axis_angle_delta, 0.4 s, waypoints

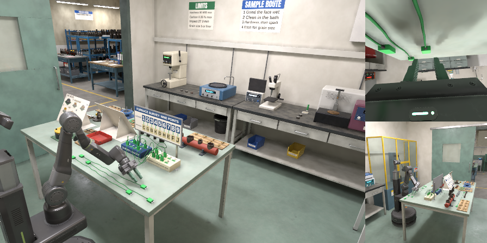R 452 -283 51, 8 -82 -57, 100 9 0, 34. Base. Camera -378 -1280 948, 73 58 -36, 63 -77 4

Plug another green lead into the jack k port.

position: 0.5 -3.4 -3.4
